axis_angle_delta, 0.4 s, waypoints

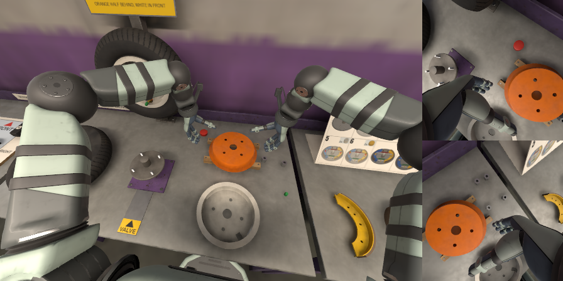R 544 -106 195, 0 74 -67, 1 -67 -74, 81, tips 13 -10 103, 18 89 104, 3 90 105, -11 90 102. L 543 100 191, -1 -74 -67, 0 -67 74, 81, tips 13 10 103, 18 -89 104, 3 -89 105, -11 -90 102. Base. Camera 134 9 638, 64 11 -76, 16 -99 0

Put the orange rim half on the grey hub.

right position: 0.0 0.2 0.0; rotation: -0.98 -0.16 0.07 0.2
left position: 0.0 0.2 0.0; rotation: -0.99 -0.10 0.10 0.2
base: 1.9 -2.8 0.3
